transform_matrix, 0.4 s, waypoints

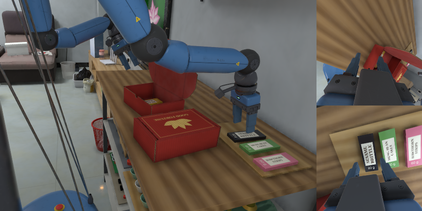R 623 -362 63, 18 -6 -98, -28 -96 0, 63. L 488 216 139, 32 -40 -86, 30 -82 49, 52. Base. Camera -58 -802 431, 53 75 -39, 83 -55 7
right matrix: 0.943 -0.276 0.184 0.623 -0.270 -0.961 -0.058 -0.362 0.193 0.005 -0.981 0.063; gripper: 0.063
left matrix: 0.899 0.300 0.320 0.488 0.416 -0.816 -0.402 0.216 0.141 0.495 -0.858 0.139; gripper: 0.052
base: 0.000 0.000 0.000

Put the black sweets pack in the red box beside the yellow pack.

right matrix: 0.943 -0.276 0.185 0.624 -0.270 -0.961 -0.058 -0.362 0.194 0.005 -0.981 0.026
left matrix: 0.899 0.300 0.320 0.488 0.416 -0.816 -0.403 0.216 0.140 0.495 -0.858 0.139
